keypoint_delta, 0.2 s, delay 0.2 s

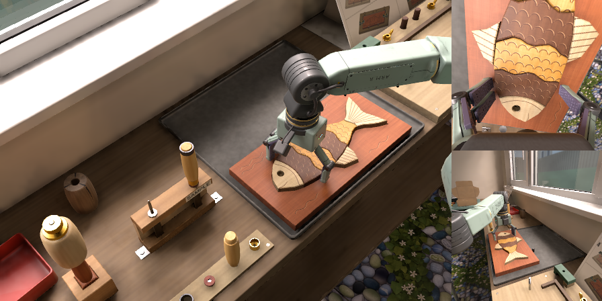R 99 841 660, 0 100 -1, 80 0 -60, 114. Base. Camera 876, -5 76 65, 100 7 0

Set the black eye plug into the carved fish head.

R505478501491493507496507514 B500500500
